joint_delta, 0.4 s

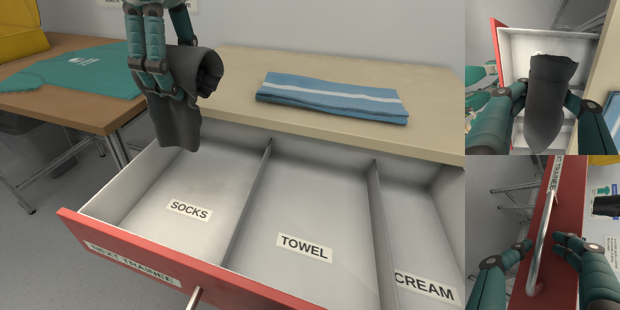R joints 31 37 -99 114 -57 -60 95, 251 12 717, 71 58 -39, 30 25 92, 30, tips 0 -24 145, 12 23 147, -12 23 146. L joints 84 65 -74 111 -91 83 64, 432 201 918, -1 0 -100, 100 0 -1, 11, tips 0 18 144, 12 -9 146, -12 -10 146. Torso joints 476. Base. Head 20 40. Camera 188 29 1039, 72 26 -64, 34 -94 0

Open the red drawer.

R488577472633471457456510t500495500i500505500m500505500 L444424466361440439428489t500490496i500508497m500509496 B500500500
